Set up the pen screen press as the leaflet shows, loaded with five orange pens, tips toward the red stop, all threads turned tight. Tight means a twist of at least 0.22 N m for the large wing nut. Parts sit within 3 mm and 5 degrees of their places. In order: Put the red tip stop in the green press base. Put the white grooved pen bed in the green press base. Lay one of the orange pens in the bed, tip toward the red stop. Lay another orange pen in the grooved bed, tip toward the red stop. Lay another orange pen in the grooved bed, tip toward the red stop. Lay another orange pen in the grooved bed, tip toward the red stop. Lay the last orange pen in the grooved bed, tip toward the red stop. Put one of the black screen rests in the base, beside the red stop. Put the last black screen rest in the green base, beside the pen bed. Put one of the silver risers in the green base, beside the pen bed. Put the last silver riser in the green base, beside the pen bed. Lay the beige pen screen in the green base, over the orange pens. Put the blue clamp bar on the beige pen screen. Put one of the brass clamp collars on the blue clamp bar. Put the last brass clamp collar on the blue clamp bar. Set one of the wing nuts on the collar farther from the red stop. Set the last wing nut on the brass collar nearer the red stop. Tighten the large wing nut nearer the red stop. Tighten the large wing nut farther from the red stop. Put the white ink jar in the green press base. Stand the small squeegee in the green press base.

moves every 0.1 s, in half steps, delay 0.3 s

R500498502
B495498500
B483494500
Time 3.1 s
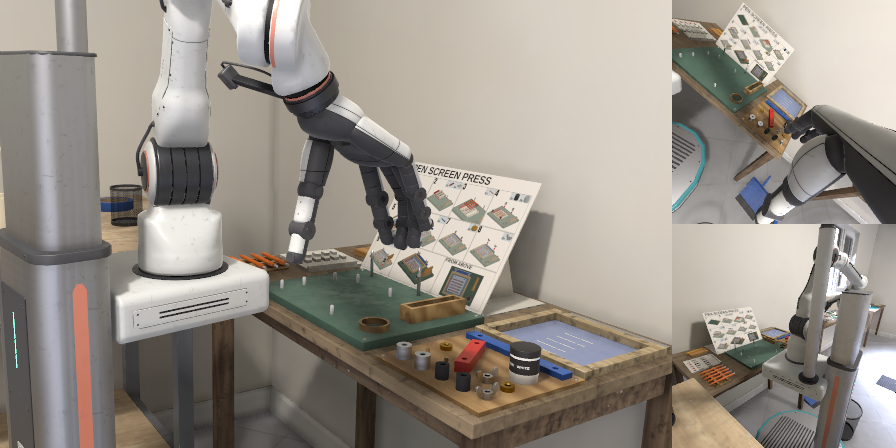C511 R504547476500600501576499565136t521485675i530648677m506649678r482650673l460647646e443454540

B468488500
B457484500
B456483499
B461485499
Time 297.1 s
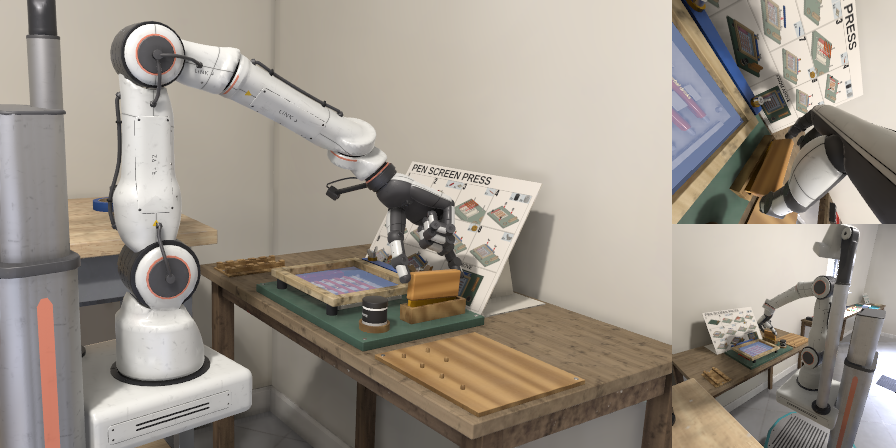C511 R547587585523585453583508555079t521500677i521636678m509564589r486561579l469559572e424489547

R504502500
R502502504502500498500
R498504502502500496500
R496508500504500494500
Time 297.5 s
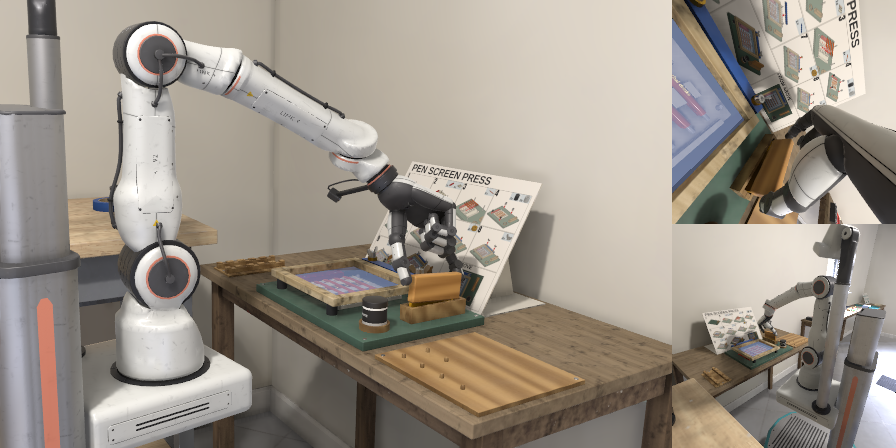C511 R548588584523585453583508555079t521499677i521636678m509564589r486561579l469559572e424489547

R494508498504500494500
R494506496504498494500
R496504496504500496500
R498502498502500498500
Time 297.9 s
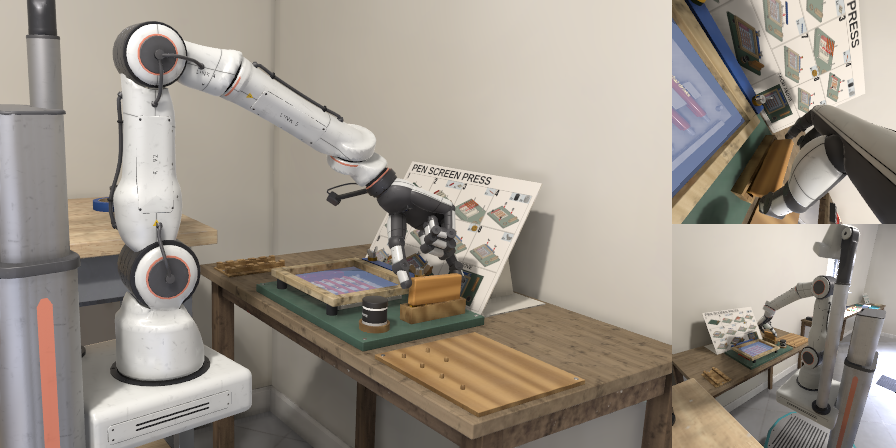C511 R548589585525585454584505554079t522499676i521635678m509564589r486561579l469559572e424489547

hold
hold
R500500498t500506501i500494501
Rt500501500i501500500
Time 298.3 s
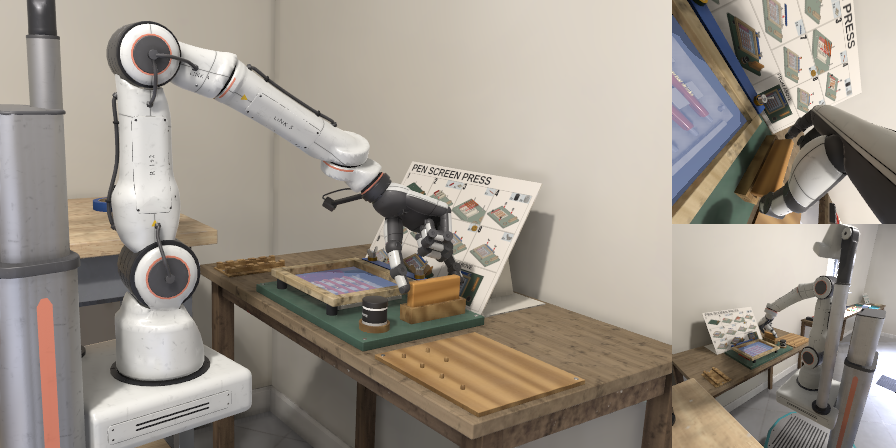C511 R547590584528585456584501555079t522499676i521635678m509564589r486561579l469559572e422489546

Rt500499500i500501500
Rt500498500i500502500
Rt500498500i500502500
Rt500497500i500502500
Rt500491500i500508499m500499506r500498505l501498503
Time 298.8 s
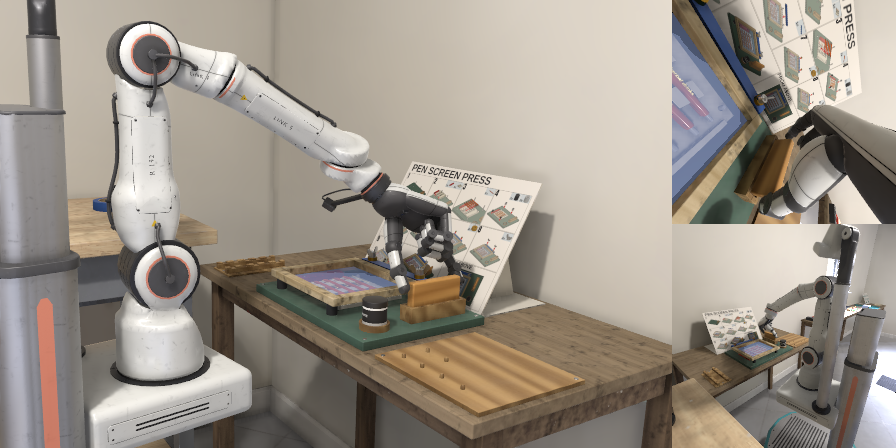C511 R547590584528585456584501555081t522497676i521637678m509564589r486561579l469559572e422489546

Rt500491500i500508499m500499508l501496505
Rt500493499m500499508r500496506l501497508
Rm500500509r500499507l500499504
Rm500500508l500500503
Rm500500507r500500506l501500502
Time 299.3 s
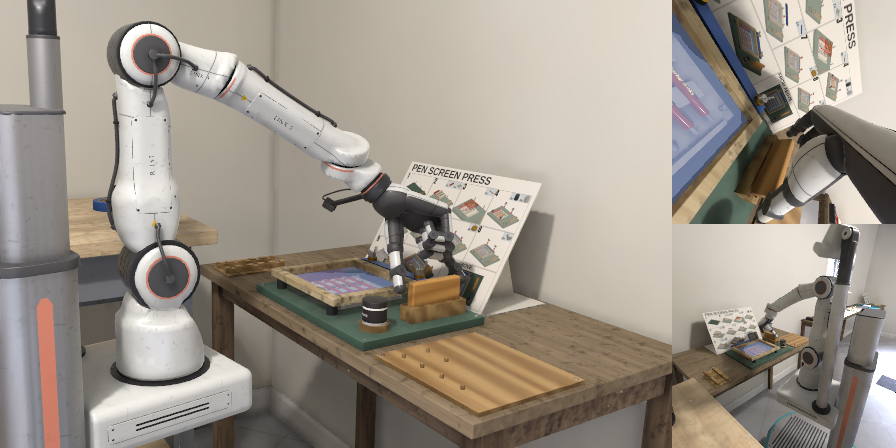C511 R547590584528585456584501555096t521487676i521646677m509562595r486559584l470556576e422489546

Rr500500503l501500502
Rr499500503l501500502
Rl500500503
Rr500500502
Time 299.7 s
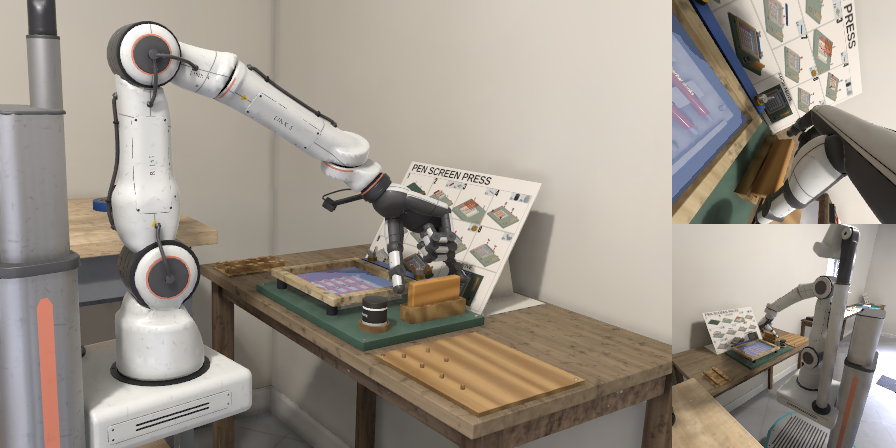C511 R547590584528585456584501555097t521486676i521646677m509562605r486557591l470556581e422489546

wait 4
R498492502
R493480509
R489466515
R486456521
